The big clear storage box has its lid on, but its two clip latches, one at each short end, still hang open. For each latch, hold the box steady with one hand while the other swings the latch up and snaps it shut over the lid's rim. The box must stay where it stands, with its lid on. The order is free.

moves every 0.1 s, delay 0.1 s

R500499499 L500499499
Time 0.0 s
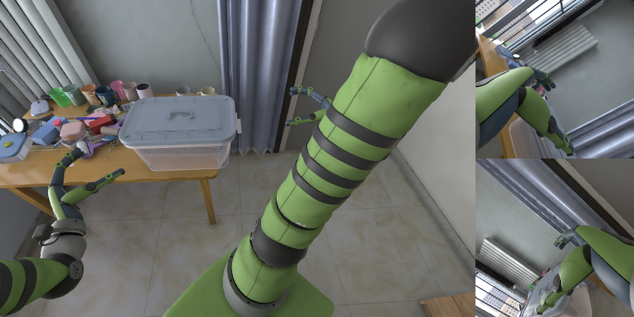C551 R537597386404506526525488596118t515472641i523610644m506610644e545522314 L406603336540494591592505460118t515527641i523390644m506390644e400527233

R499502501 L500501501499499499500
R498506504499500501500 L501503504497499498500
R496513510498501501500 L502508509494497495500
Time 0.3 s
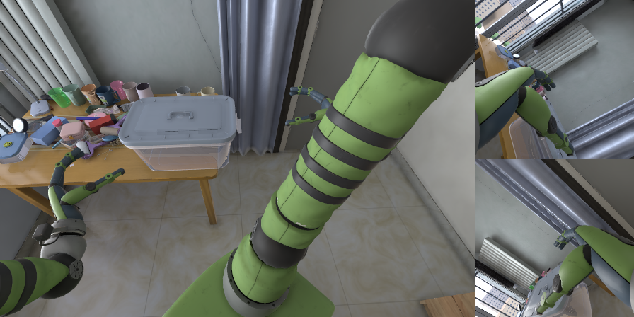C551 R536598386404506526525488596118t515472641i523610644m506610644e546522315 L406603336539495592592504461118t515527641i523390644m506390644e401527234

R495520517496501502500 L503513515490495492500
R493529523495501503500 L504517520487493490500
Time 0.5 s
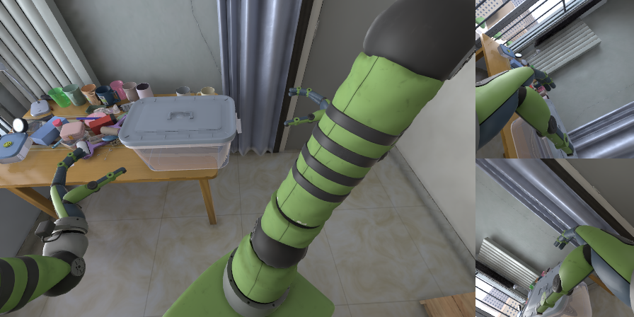C551 R536600388404506526525489596118t515472641i523610644m506610644e546524319 L407605338538497592593500462118t515527641i523390644m506390644e402527234

R491536528493501504500 L504519524485492489500
R490540531493502504500 L505520525484492488500
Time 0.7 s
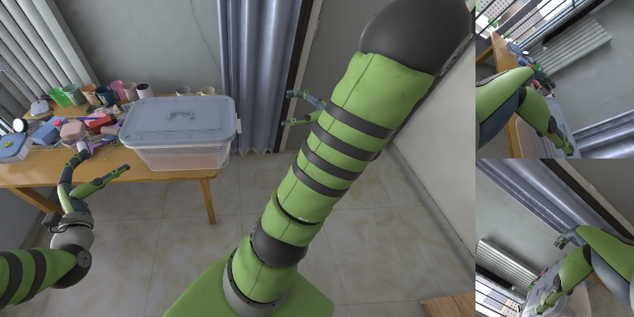C551 R535605393404505526526493596118t515472641i523610644m506610644e548527327 L407608342534502594594491467118t515527641i523390644m506390644e404527236

R489541533492502504500 L505521525483492487500
R489541533492502504500 L505521525482492487500
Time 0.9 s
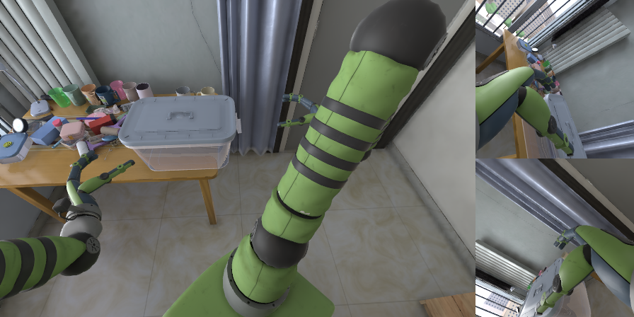C551 R533613398404503527527498596118t515472641i523610644m506610644e549531336 L407612347529509595594481473118t515528641i523390644m506390644e406526238

R489541533492502504500 L506521525482492487500
R489541532493502504500 L506520525483491488500
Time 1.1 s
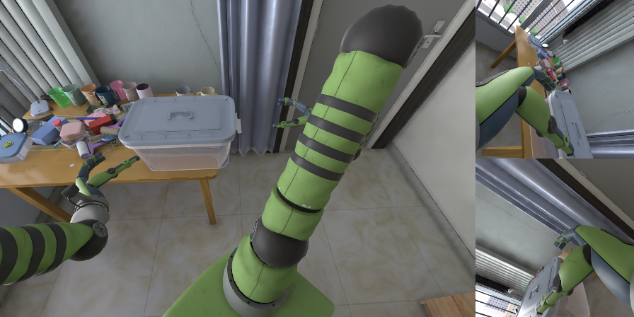C551 R531620405404502527527504596118t515472641i523610644m506610644e550536344 L408617352526517595593471480118t515528641i523390644m506390644e408526240

R489541532493502504500 L506520525483491488500
R489541532493502504500 L506520525483491488500
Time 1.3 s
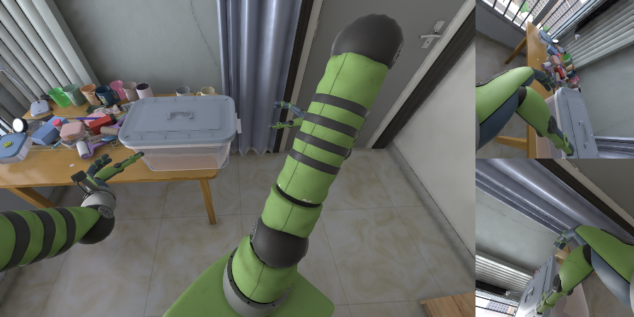C551 R529628411404501528528509596118t515472641i523610644m506610644e550542352 L409621356522525594592462488118t515528641i523390644m506390644e412527243

R489541533492503504500 L506519525483492487500
R490538530493503503500 L505518523484492488500e534503523
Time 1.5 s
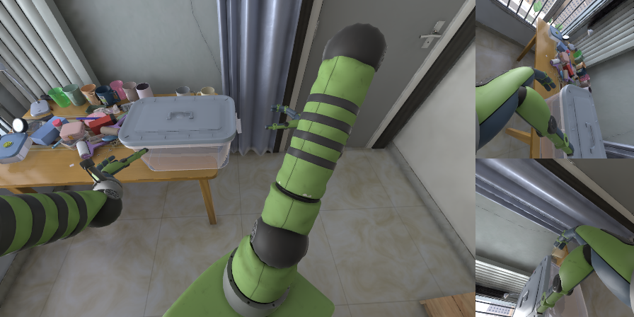C551 R527635417404499529529514595118t515472641i523610644m506610644e549548359 L410625361520533592589454498118t515528641i523390644m506390644e416527246

R491533527493502503500 L505515520486493489500e537504523
R492530523494502503500 L505513518488494491500e528506521
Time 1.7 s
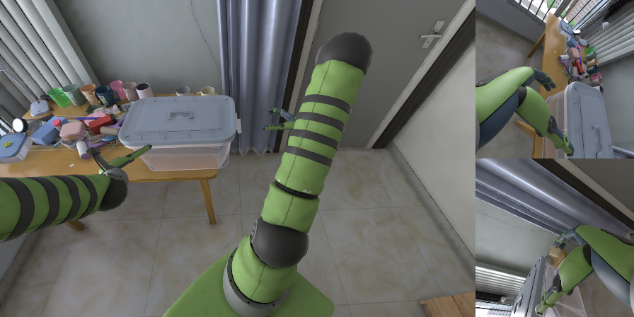C551 R525642422405499531530519594118t515472641i523610644m506610644e549553364 L411629365518541589585448507118t515528641i523390644m506390644e422528250

R492529523494501503500 L505512518488494491500e504510520
R491531524495502503500 L504514519487494491500e482516521
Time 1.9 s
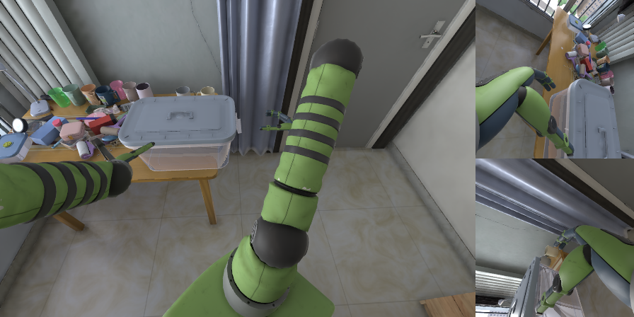C551 R524648427405498531530523593118t515472641i523610644m506610644e548558368 L412632368518546587582444513118t515528641i523390644m506390644e425529254

R491532526494502503500 L504515521486493490500e471520523
R490535528494502503500 L505517522485493489500
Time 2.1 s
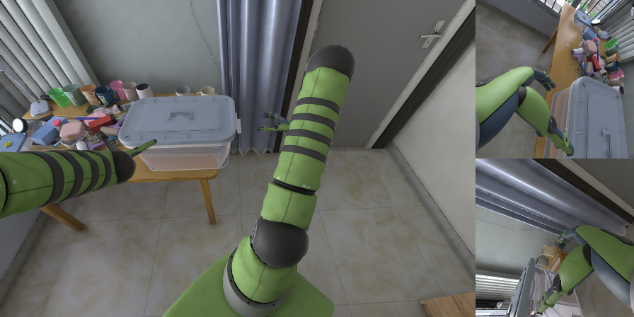C551 R522653431405497532530527592118t515472641i523610644m506610644e547563372 L412635372517552584578441521118t515528641i523390644m506390644e420533258

R491536529493502503500 L506516523484492488500
R491535527493502503500 L506516523485493487500
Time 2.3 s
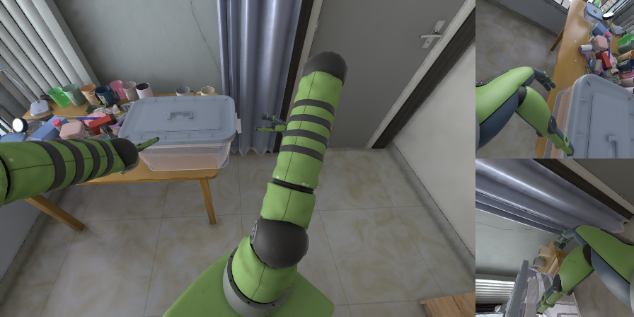C551 R521660437406496533530531590118t515472641i523610644m506610644e546569375 L413638376517558579572438530118t515528641i523390644m506390644e415537263

R492530523494502503500 L506514520486494489500
R494521517496502502500 L504511515490495491500
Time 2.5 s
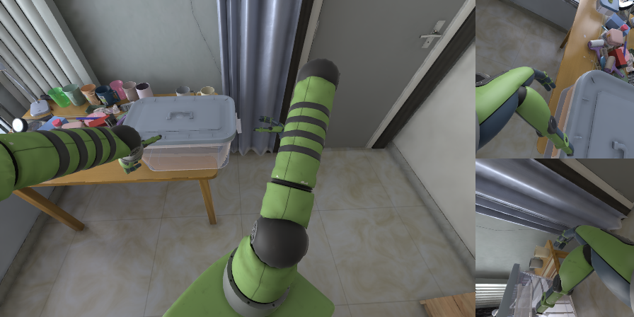C551 R519666442406496534530536588118t515472641i523610644m506610644e545574378 L415641380518565574566436540118t515528641i523390644m506390644e411543268

R496514511497501501500 L504506510493497494500
R498506505 L501503504497498497500
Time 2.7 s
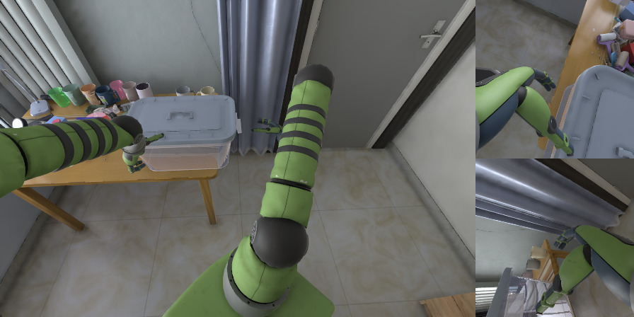C551 R518670445406495535531538587118t515472641i523610644m506610644e545577380 L415644383519568570561436546118t515528641i523390644m506390644e409547271

L501500501
hold
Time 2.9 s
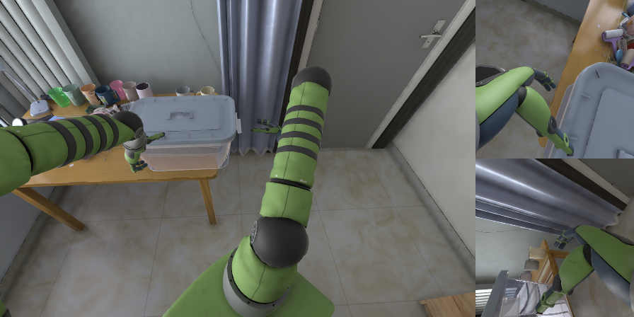C551 R518672446406495535530539587118t515472641i523610644m506610644e545577380 L416644383520569569560435548118t515528641i523390644m506390644e409547272

hold
hold
hold
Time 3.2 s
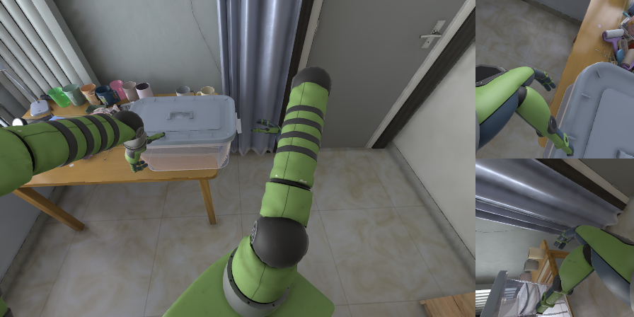C551 R518672446406496535531539587118t515472641i523610644m506610644e545577380 L416644384520569569560435548118t515528641i523390644m506390644e409547272

hold
R500497498 L500498497
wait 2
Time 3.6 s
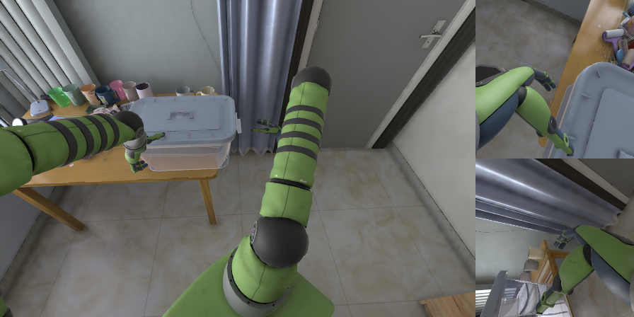C551 R518671446406496535531539587118t515472641i523610644m506610644e545577380 L416644383520569569560435548118t515528641i523390644m506390644e409547272

hold
R499499499 L500500504498500500500
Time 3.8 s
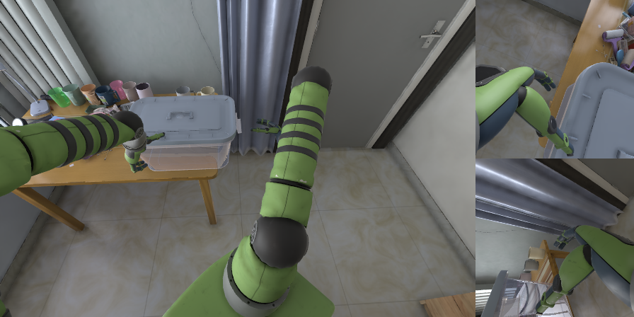C551 R518671446406496535531539587118t515472641i523610644m506610644e545577380 L416644383520569569560435548118t515528641i523390644m506390644e409547272

R497498498 L499500510496500500500
R494498498 L499502520493500500500
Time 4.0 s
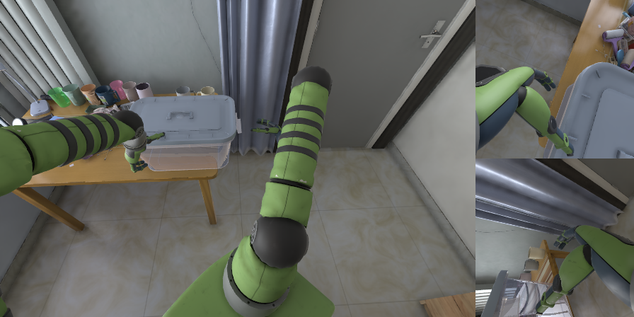C551 R518671446406496535531539587118t515472641i523610644m506610644e544577380 L416644385520571568560436549118t515528641i523390644m506390644e409549274

R492498497 L499503527492499499500
R489498497 L499506529492499499500
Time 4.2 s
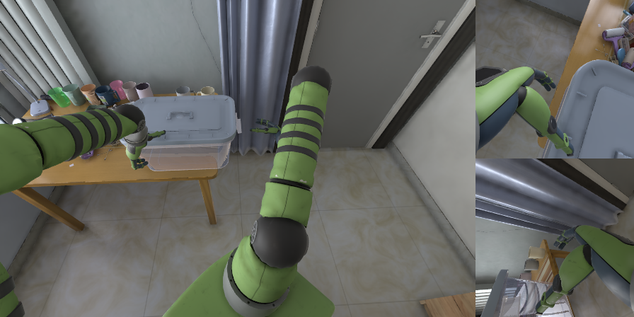C551 R516671446406496535531539587118t515472641i523610644m506610644e544576380 L416645389520574564559439552118t515528641i523390644m506390644e410554278

R487498497 L499507527494499499500
R485497497 L499508520497500500500
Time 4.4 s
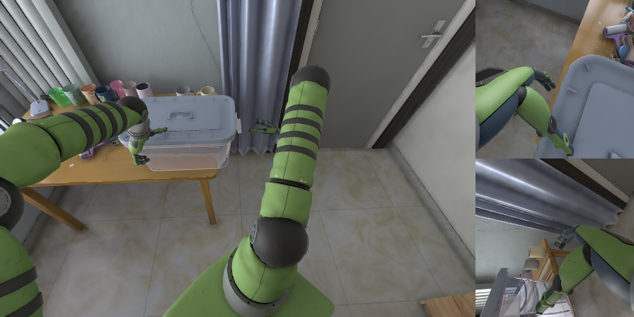C551 R514671445406496535531539587118t515472641i523610644m506610644e543576380 L415647394520577561559441556118t515528641i523390644m506390644e411560284

R483497496 L499509513
R482497496 L500510506502500501500
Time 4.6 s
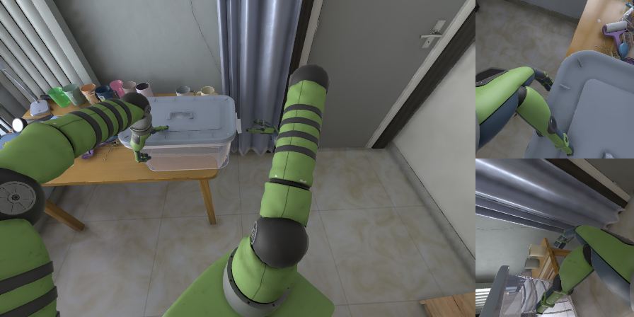C551 R511671445406496535531539587118t515472641i523610644m506610644e542575380 L415649397520578560559442556118t515528641i523390644m506390644e412564286

R481497496501499500500 L500510501504500500500
R482498497 L500510497508500501500
